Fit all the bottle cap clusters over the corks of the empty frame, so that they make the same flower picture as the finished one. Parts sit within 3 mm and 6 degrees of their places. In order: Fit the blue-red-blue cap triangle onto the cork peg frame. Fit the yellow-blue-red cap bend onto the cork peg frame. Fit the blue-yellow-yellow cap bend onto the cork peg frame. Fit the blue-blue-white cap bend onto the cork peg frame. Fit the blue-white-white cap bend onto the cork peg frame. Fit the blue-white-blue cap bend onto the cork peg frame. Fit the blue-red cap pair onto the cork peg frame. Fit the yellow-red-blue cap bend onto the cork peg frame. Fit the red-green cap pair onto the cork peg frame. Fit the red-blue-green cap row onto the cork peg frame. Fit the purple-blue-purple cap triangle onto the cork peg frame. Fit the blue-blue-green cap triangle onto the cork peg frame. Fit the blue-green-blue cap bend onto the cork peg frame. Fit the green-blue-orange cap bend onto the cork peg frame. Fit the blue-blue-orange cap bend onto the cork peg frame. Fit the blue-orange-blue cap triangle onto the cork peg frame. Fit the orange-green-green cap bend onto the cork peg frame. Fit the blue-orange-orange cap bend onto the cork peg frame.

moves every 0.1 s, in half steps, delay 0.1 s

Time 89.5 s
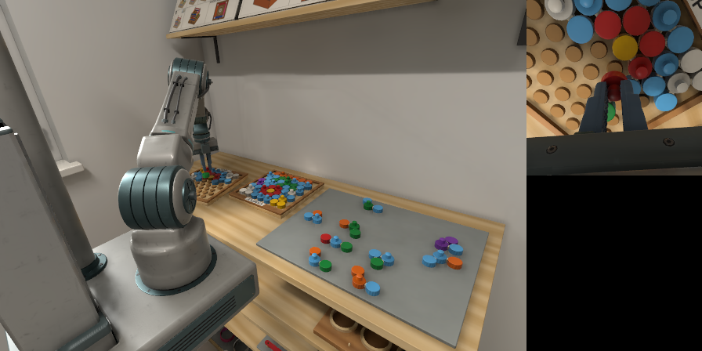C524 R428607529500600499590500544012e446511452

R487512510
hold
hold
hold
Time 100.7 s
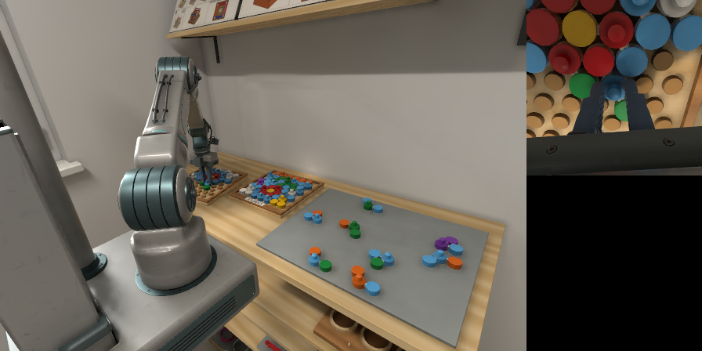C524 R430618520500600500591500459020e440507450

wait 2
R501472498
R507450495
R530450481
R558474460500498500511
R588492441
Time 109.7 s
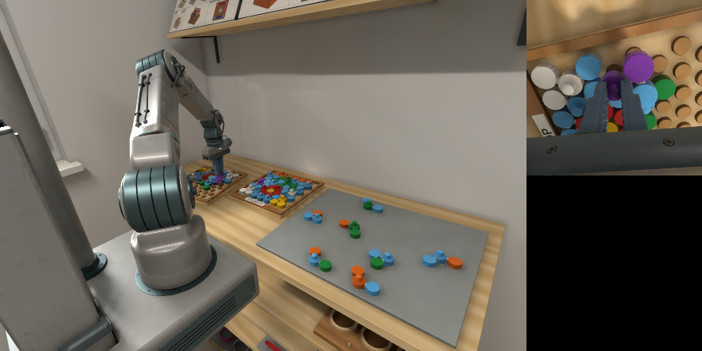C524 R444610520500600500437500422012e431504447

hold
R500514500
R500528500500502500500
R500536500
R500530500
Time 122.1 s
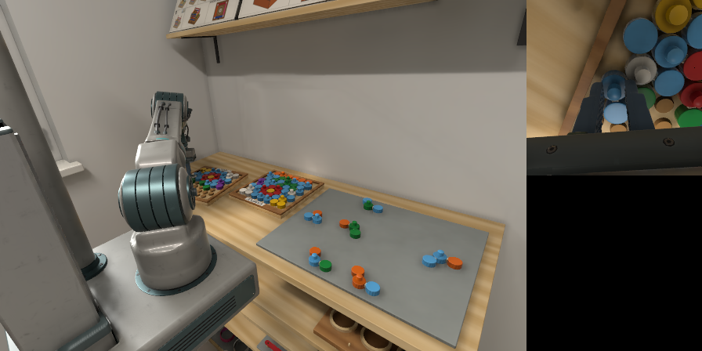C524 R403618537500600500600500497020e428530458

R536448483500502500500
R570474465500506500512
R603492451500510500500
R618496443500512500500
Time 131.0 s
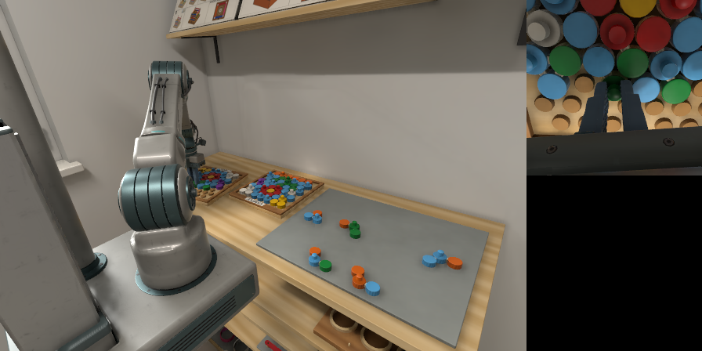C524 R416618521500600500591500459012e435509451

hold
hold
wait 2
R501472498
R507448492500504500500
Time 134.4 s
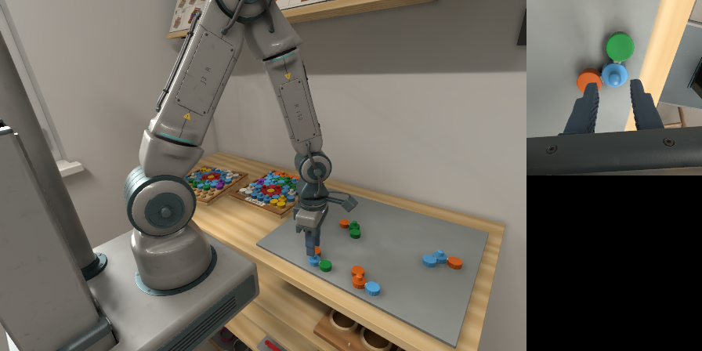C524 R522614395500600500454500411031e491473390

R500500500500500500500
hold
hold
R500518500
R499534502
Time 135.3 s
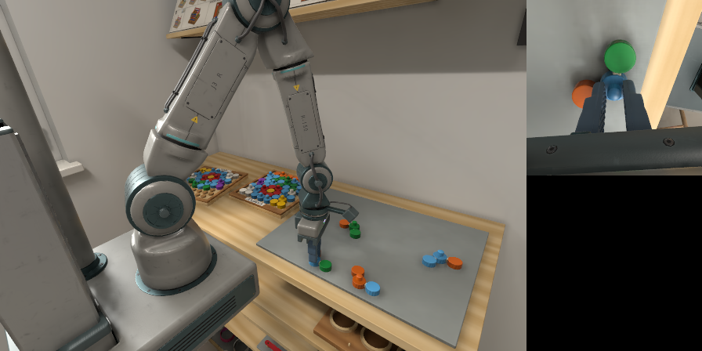C524 R522620395500600500454500411013e497477391

hold
R499474502500498500500
R492446509500496500500
R468434534500484500500
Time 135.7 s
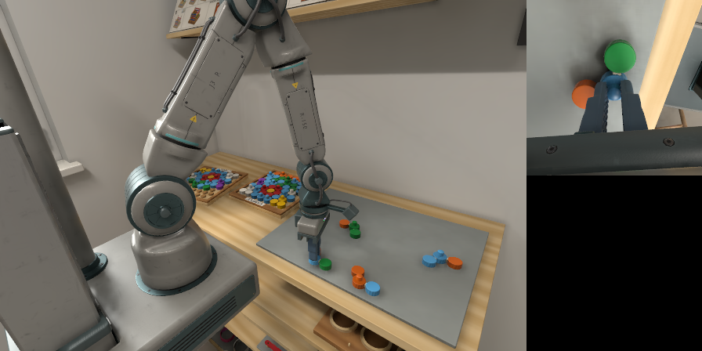C524 R522617395500600500454500411012e496476391

R442444561500468500500
R423464587500456500500
R411482597500448500500
R405494601500444500500
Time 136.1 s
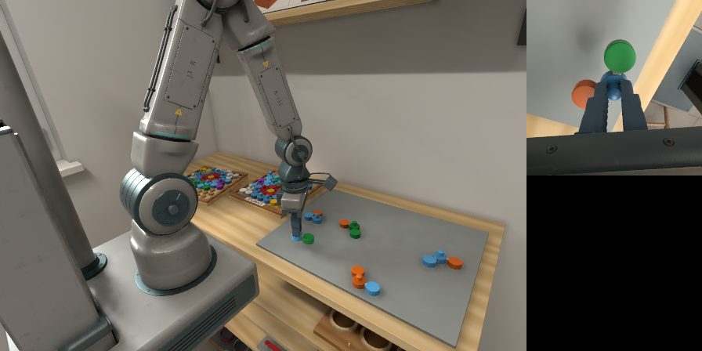C524 R510607408500600500476500403012e479468393

R407498602500444500500
R407500602502444501500
R407500602500444503500
R407500602502444501500
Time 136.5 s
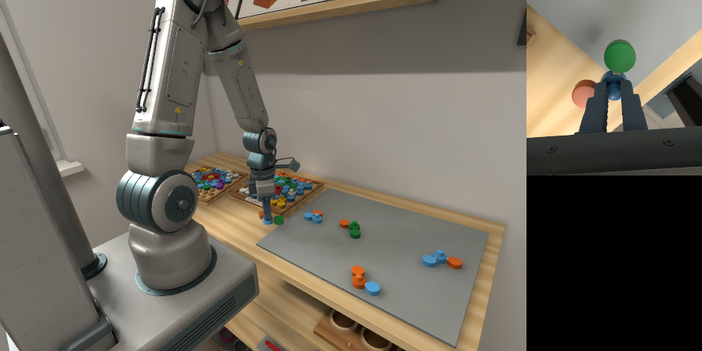C524 R491607429500600500515500401012e468468401

R407500602502446501500
R407500602502446501500e470514541
R407500602500444500500
R407500602502444501500
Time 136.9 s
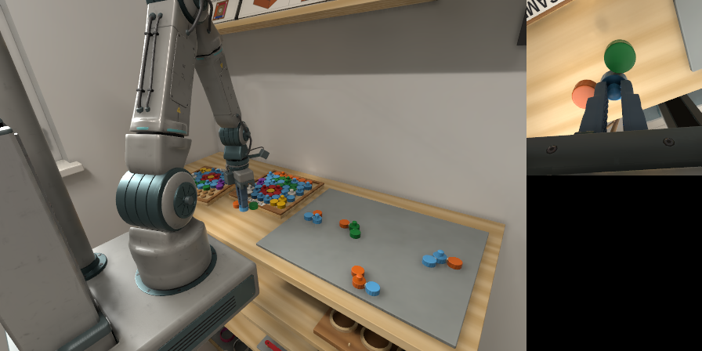C524 R472606449500600500551500414012e460470409

R407502602502444501500
R407502602502446501500
R407500602500444500500
R407500602500444500500
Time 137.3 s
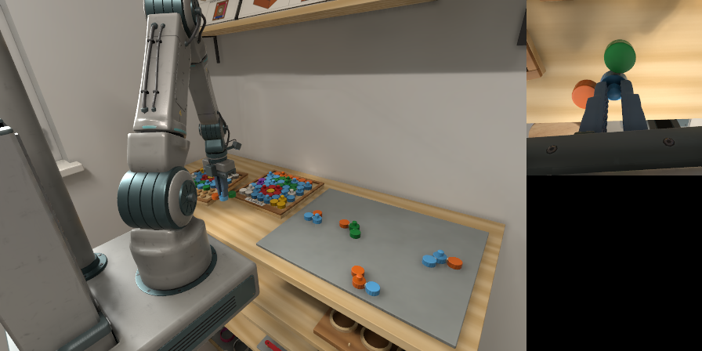C524 R453607470500600500580500440012e454474419

R407500602502444501500
R407500602502446501500
R407500602502446501500
R407500602502444501500
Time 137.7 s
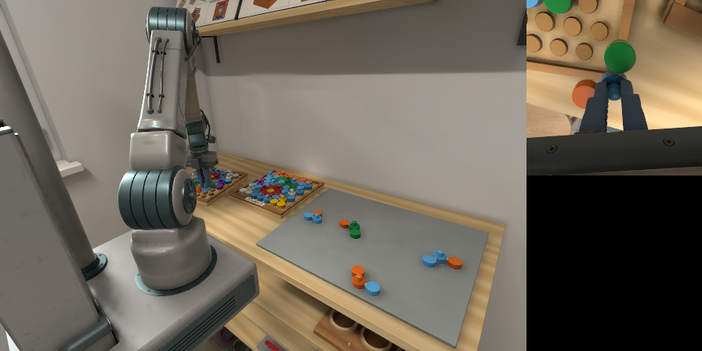C524 R434606490500600500597499475012e448483430

R410502602502446501500
R414504597502450501500
R423508587502458501500
R445514561502470501500
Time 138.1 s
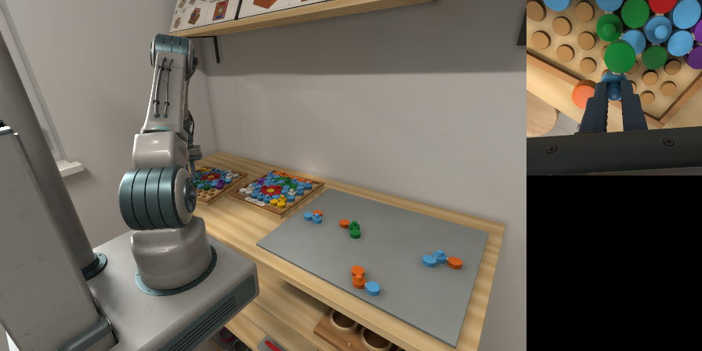C524 R416607510500600499599500512012e443495442

R466518537502482501500
R487514515501492498500
hold
R500500500500500500500
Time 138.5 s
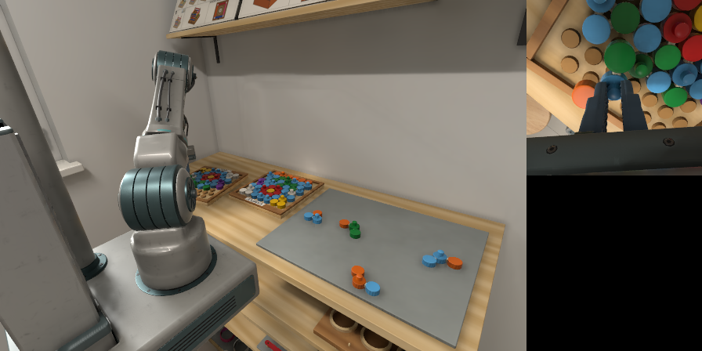C524 R409610517501600500597500523012e439504448

hold
hold
R500514500
R500528500
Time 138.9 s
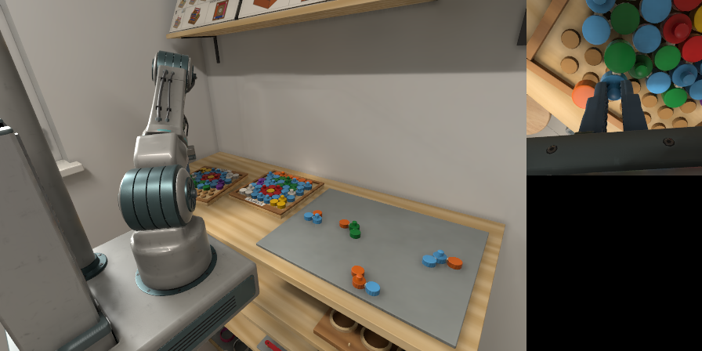C524 R409610517500600500597500523012e439505448

R500534500
R500528500
R501522498
R501516498
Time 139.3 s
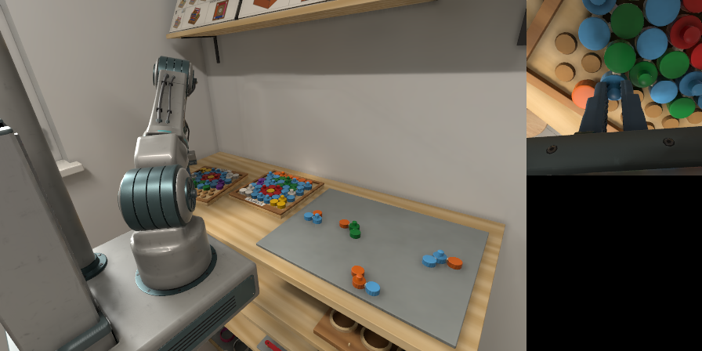C524 R409616517500600500597500523012e438508450

R500508500
hold
hold
hold
R501500498500500500510
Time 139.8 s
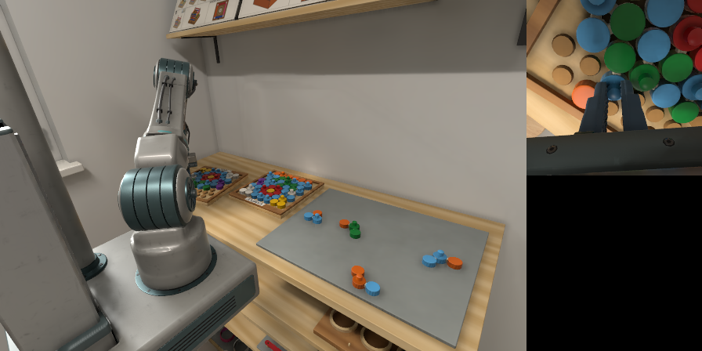C524 R409618517500600500597500523012e438509451

R501500498500500500508
hold
hold
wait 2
R500472500
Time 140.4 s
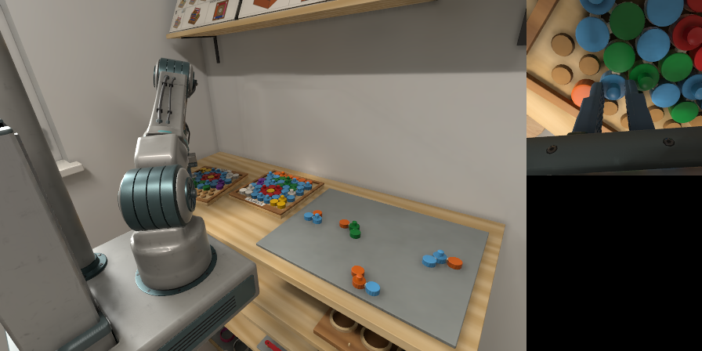C524 R409618517500600500597500523020e438509451

R505448497
R530450481
R559476459500500500511
R588492441
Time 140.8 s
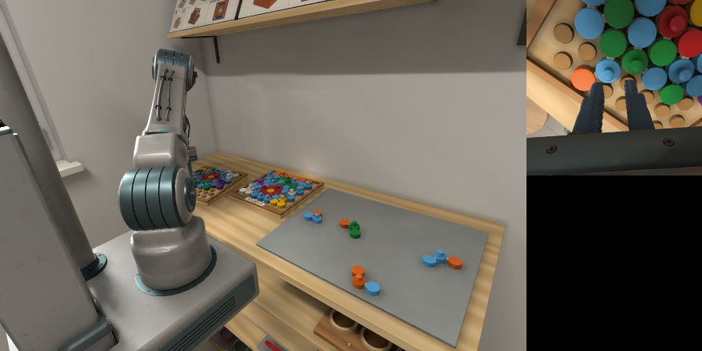C524 R413610514500600500597500523023e440504448

R604496428
R612498422
R612500422500502500500
R612500425
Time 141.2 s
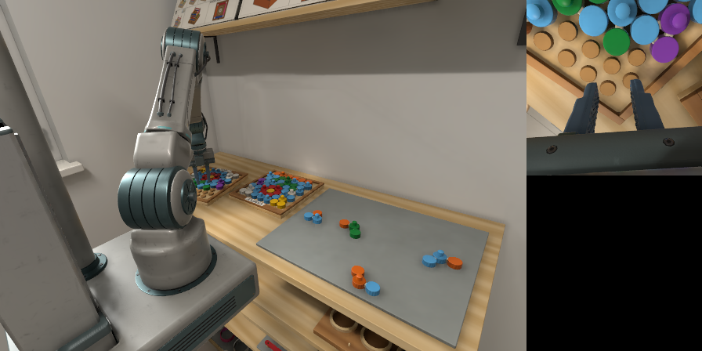C524 R434610500500600500597500523031e451493440

R613500423
R613498423
R612498422
R611500424500502500500
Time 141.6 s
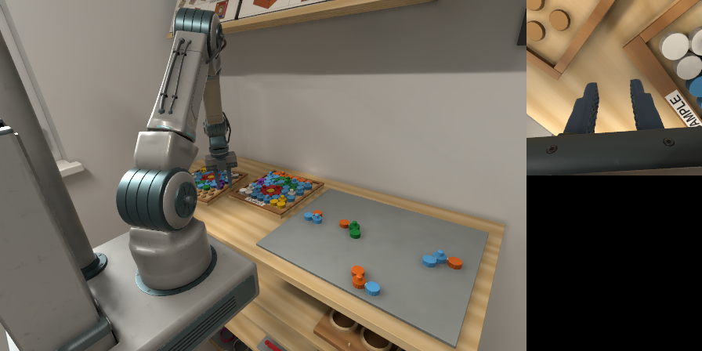C524 R457610485500600500598500522031e463485430

R613500423
R613500423
R613500423
R612500425
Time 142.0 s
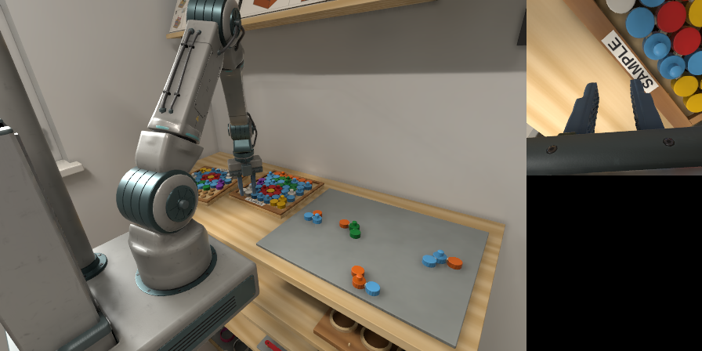C524 R479610470500600500598500521031e474480420

R612500425498502499500
R611498424
R611498424
R612500425
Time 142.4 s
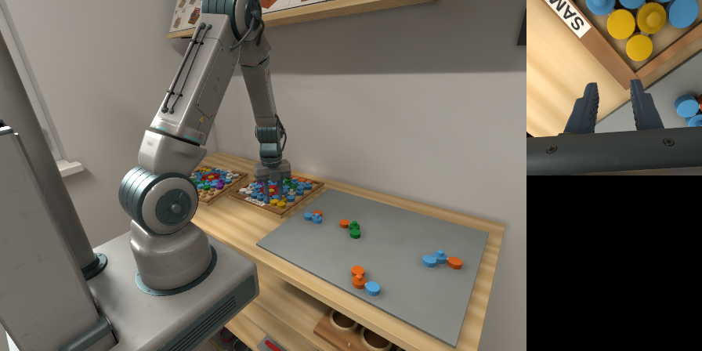C524 R502610454500600500598500521031e485478409

R614500426500502500500
R612500425
R613500423
R613500423e553516438
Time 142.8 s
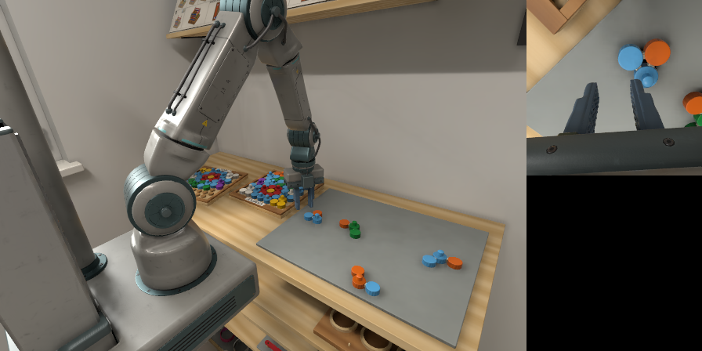C524 R525610439500600500598500520031e496479398

R612500425501502498500
R613500423
R612502425
R612502425
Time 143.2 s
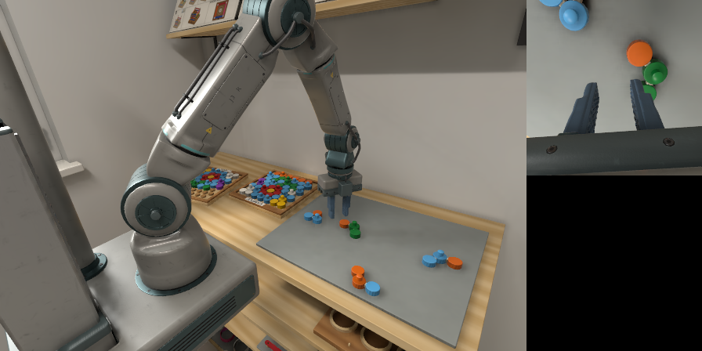C524 R548610424500600500598500519031e507483386

R613500423
R613500423498502499500
R613500423
R612502425
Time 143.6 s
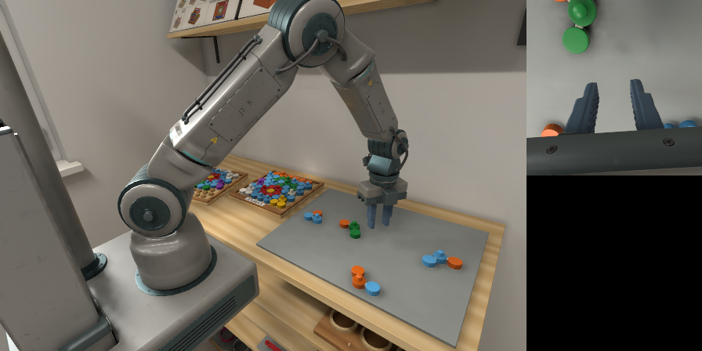C524 R570610409500600500598500518031e516490376

R611502424501502498500
R603506430
R588512441
R562522458
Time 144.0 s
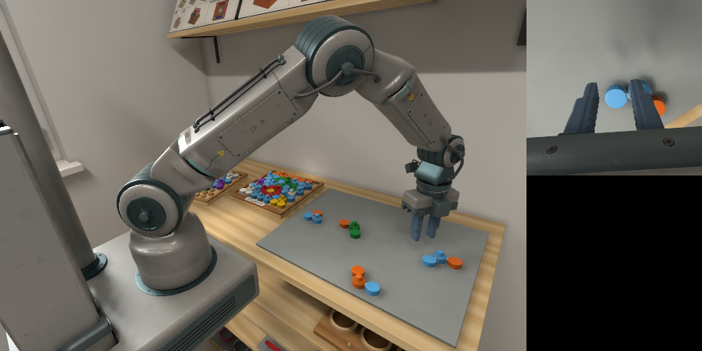C524 R592610394500600500598500517031e524500367

R536526476
R515518489
R505508497
hold
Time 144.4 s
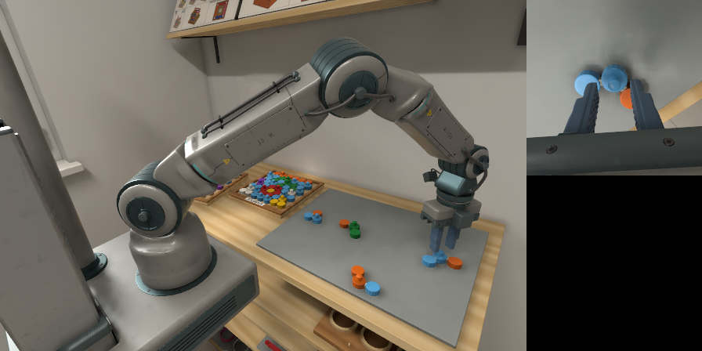C524 R599615389500600500598500518031e529508365

hold
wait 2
R499516502
R499530502
R498530499
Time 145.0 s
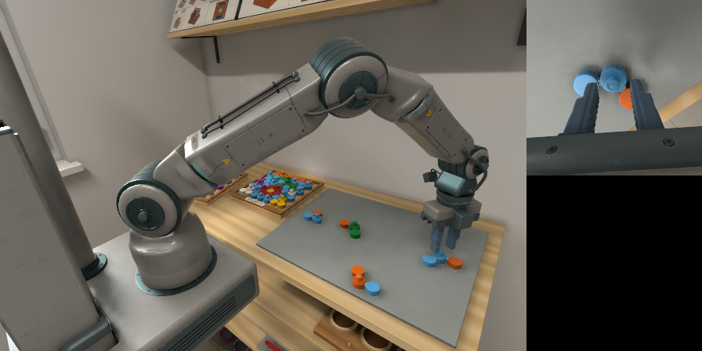C524 R599615389500600500598500518031e530508365

R500514500500500500468
R500504500
R500502500
hold
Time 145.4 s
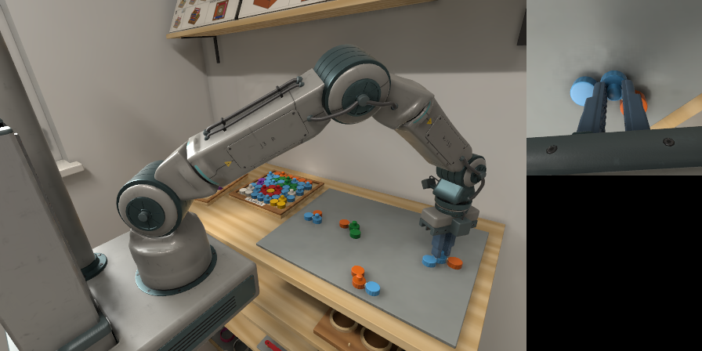C524 R599619390500600500598500518013e531511365

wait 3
R497474500500502500500
R489448506500504500500
R458434530500512500500
R422446554499522502500
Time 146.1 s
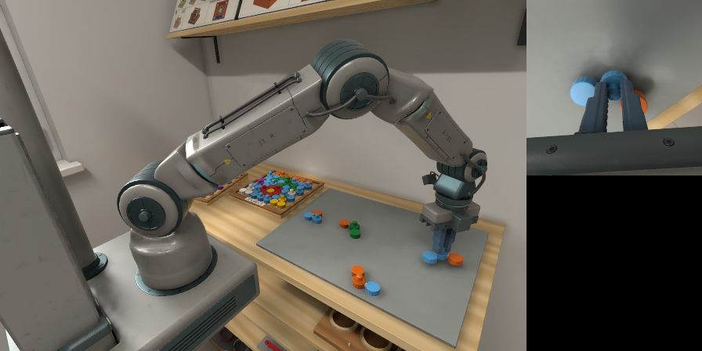C524 R598615390500600500599500516012e529507365

R399464571499530502500
R389480576499536502500
R385494578502538501500
R384498580502540501500
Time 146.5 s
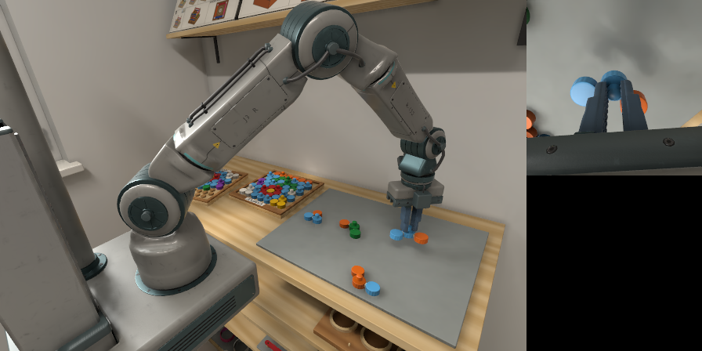C524 R580607402501600500600499497012e519493373

R384500580499540502500
R385500578499540502500
R385500578499540502500
R387498577499540502500
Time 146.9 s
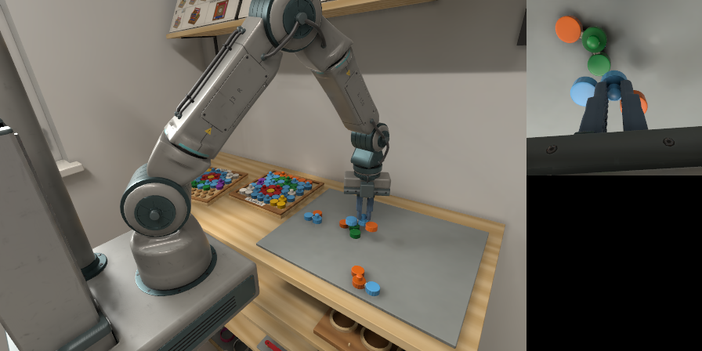C524 R557607418501600500595499470012e507483385

R385498578499540502500
R387500579502540501500
R385500578502540501500e444484550
R387500577500540500500
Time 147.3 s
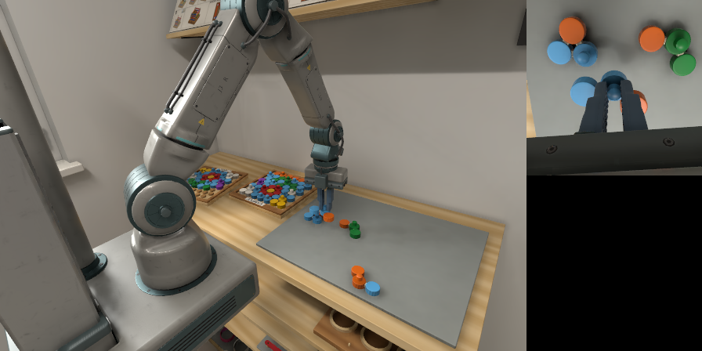C524 R534607434500600500583500445012e495478397

R387500577499538502500
R387500579499538502500
R387500579500540500500
R385500578500540500500
